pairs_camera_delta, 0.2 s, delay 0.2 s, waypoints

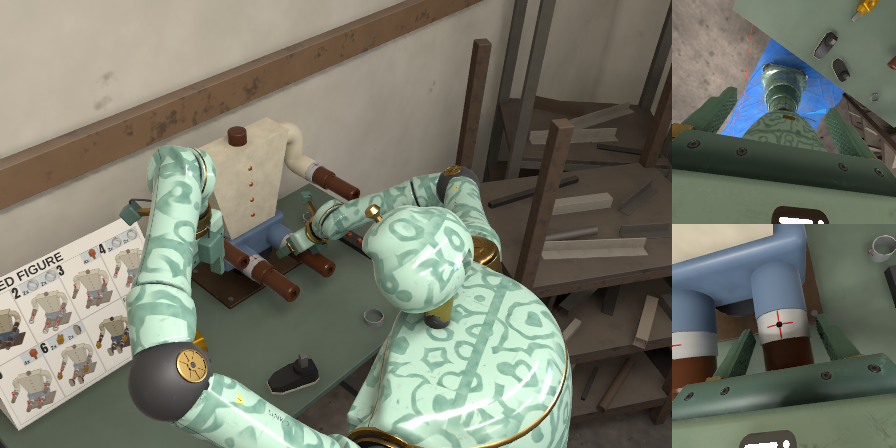R -107 55 1808, -49 31 81, 69 -43 58, 76. L -212 99 1097, -2 79 61, 41 -55 73, 110. Base. Camera 1268, 2 -79 -61

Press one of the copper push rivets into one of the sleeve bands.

R: position x=+25 y=-14 z=-39 rotation rx=-0.2 ry=-0.1 rz=+0.4 | L: position x=+0 y=+0 z=+0 | base forward=+0 left=+1 turn_left=+0.0
